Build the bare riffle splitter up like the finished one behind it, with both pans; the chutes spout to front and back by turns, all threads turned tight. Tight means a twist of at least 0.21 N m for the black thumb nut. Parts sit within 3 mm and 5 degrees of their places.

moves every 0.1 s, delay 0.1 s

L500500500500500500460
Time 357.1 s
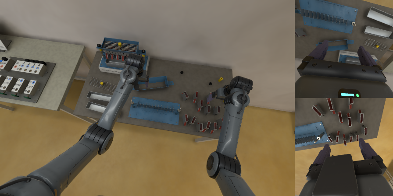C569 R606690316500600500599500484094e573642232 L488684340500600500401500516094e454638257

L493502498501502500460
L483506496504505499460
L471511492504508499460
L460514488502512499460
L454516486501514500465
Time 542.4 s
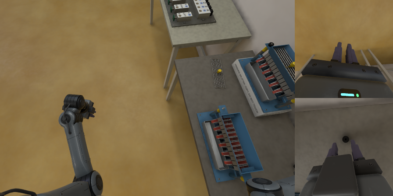C569 R713703228539592510524500403044e601635214 L418698303500600500517500599017e443650218

R502512500500501500500 L499500500
R500504501
hold
hold
R503506501
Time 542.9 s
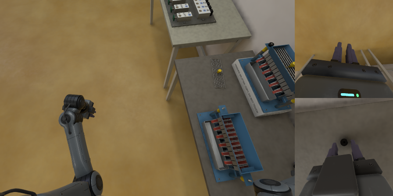C569 R714708227539592509523500403044e605633214 L417698303500600500517500599017e443650218

R506512501
R508512501
R506511501
R503507501
hold
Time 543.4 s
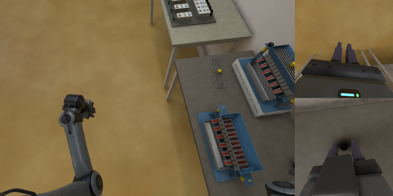C569 R717713228539592509523500403044e613627213 L417698303500600500517500599017e443650218

hold
R499500500500500500479
hold
hold
hold
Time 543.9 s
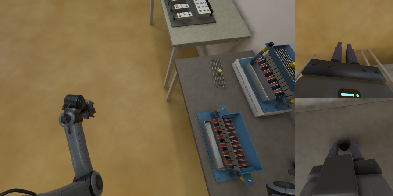C569 R716713228539592509523500403028e612627213 L417698303500600500517500599017e443650218

hold
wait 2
Re500499504
Re501497508
Re502495510
Re503494510
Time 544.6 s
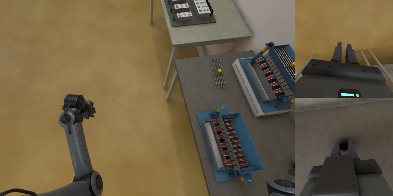C569 R717713228539591509523500403027e613626216 L417698303500600500517500599017e443650218

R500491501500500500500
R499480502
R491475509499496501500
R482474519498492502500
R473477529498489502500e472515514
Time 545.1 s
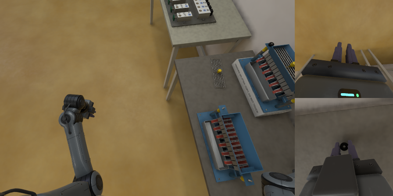C569 R714704231538592510527499404027e605631221 L418698303500600500517500599017e443650218

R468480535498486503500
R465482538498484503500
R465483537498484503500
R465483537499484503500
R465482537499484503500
